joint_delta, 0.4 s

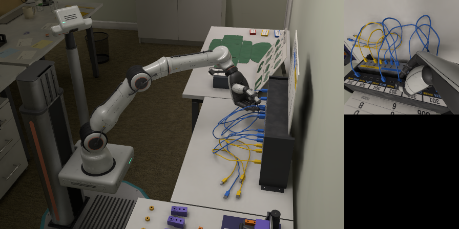R joints -33 37 54 -75 88 -124, 796 189 192, 78 -63 -3, 1 6 -100, 4, tips 21 48 176, 22 85 178, 9 62 108, -14 57 95, -30 55 85. Torso joints 237. Base. Camera 818 -1356 1144, -22 81 -55, 97 24 -3

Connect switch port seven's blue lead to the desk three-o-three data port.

R495503509465523495496t500507500i501490500m500499498r500500500l500500500 B500500500
